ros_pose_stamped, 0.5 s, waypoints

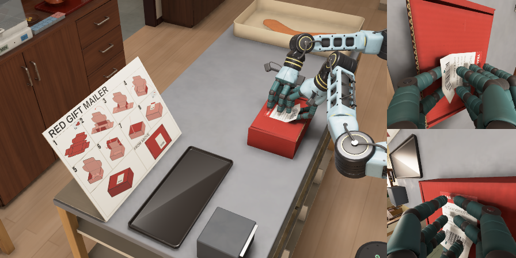R 624 -11 933, 9 63 -77, -5 -77 -63, 8, tips 19 -14 131, 19 11 130, -19 10 130, -19 -14 131. L 559 -10 941, 47 2 -88, 88 2 47, 16, tips 19 15 131, 19 -18 131, -19 -15 131, -19 15 131. Base. Camera 333 1087 1764, 37 -67 -64, -88 -47 -1
right_pose: {position: {x: 0.6235, y: -0.0107, z: 0.9332}, orientation: {x: -0.941, y: 0.038, z: -0.032, w: 0.335}}
right_gripper: {position: 0.0083}
right_thumb: {thumb_x: 0.0188, thumb_y: -0.0136, thumb_z: 0.1308}
right_index: {index_x: 0.0186, index_y: 0.0109, index_z: 0.1301}
right_middle: {middle_x: -0.0186, middle_y: 0.0104, middle_z: 0.1300}
right_ring: {ring_x: -0.0186, ring_y: -0.0139, ring_z: 0.1310}
left_pose: {position: {x: 0.5589, y: -0.0104, z: 0.9413}, orientation: {x: 0.677, y: 0.694, z: 0.178, w: 0.169}}
left_gripper: {position: 0.0163}
left_thumb: {thumb_x: 0.0188, thumb_y: 0.0148, thumb_z: 0.1310}
left_index: {index_x: 0.0186, index_y: -0.0177, index_z: 0.1310}
left_middle: {middle_x: -0.0186, middle_y: -0.0152, middle_z: 0.1306}
left_ring: {ring_x: -0.0186, ring_y: 0.0153, ring_z: 0.1310}
base: {forward: 0.0000, left: 0.0000, turn_left: 0.000}

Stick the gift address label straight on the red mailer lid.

right_pose: {position: {x: 0.6235, y: -0.0098, z: 0.9253}, orientation: {x: -0.941, y: 0.039, z: -0.029, w: 0.334}}
right_gripper: {position: 0.0273}
right_thumb: {thumb_x: 0.0188, thumb_y: -0.0137, thumb_z: 0.1309}
right_index: {index_x: 0.0186, index_y: 0.0302, index_z: 0.1352}
right_middle: {middle_x: -0.0186, middle_y: 0.0318, middle_z: 0.1351}
right_ring: {ring_x: -0.0186, ring_y: -0.0143, ring_z: 0.1311}
left_pose: {position: {x: 0.5479, y: -0.0109, z: 0.9372}, orientation: {x: 0.677, y: 0.695, z: 0.177, w: 0.168}}
left_gripper: {position: 0.0164}
left_thumb: {thumb_x: 0.0188, thumb_y: 0.0155, thumb_z: 0.1310}
left_index: {index_x: 0.0186, index_y: -0.0171, index_z: 0.1307}
left_middle: {middle_x: -0.0186, middle_y: -0.0153, middle_z: 0.1306}
left_ring: {ring_x: -0.0186, ring_y: 0.0161, ring_z: 0.1305}
base: {forward: 0.0001, left: 0.0000, turn_left: 0.000}
